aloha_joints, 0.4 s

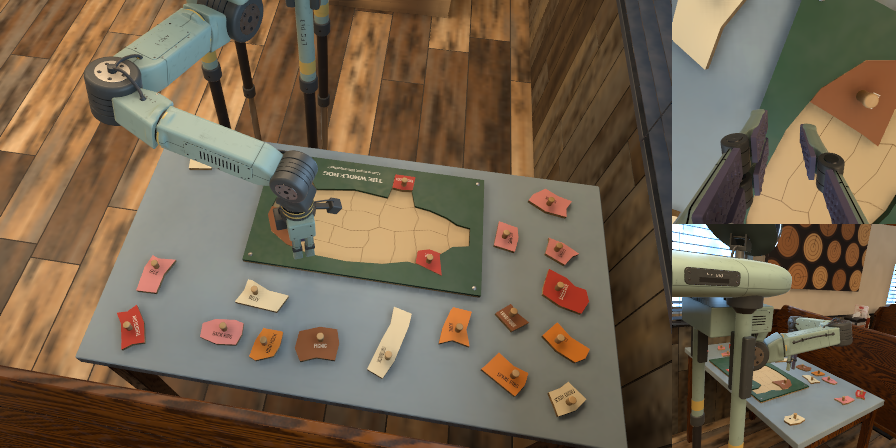R joints 24 101 -96 105 -80 81 -33, 659 234 76, -1 0 -100, -93 -38 1, 28. Torso joints 606. Base. Camera 1187 388 1069, -51 -8 -86, -16 99 0
[0.419, 1.771, -1.682, 1.834, -1.395, 1.411, -0.567, 0.23, 0.606, 0.000, 0.000, 0.000]

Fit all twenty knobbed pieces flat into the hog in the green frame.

[0.508, 1.731, -1.690, 1.656, -1.416, 1.441, -1.121, 0.23, 0.606, 0.000, 0.000, 0.000]
